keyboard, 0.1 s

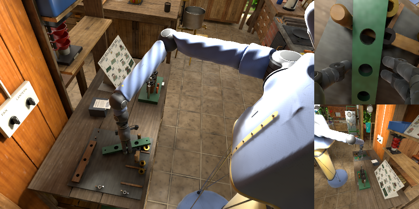R -109 1080 659, 8 99 -9, 25 -11 -96, 62, tips 0 -43 176, 15 41 178, -15 41 178. Base. Camera 1116, 5 73 69, 100 -7 0

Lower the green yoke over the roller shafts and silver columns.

> x5 thumb 0 4 0 index 0 -4 0 middle 0 -4 0
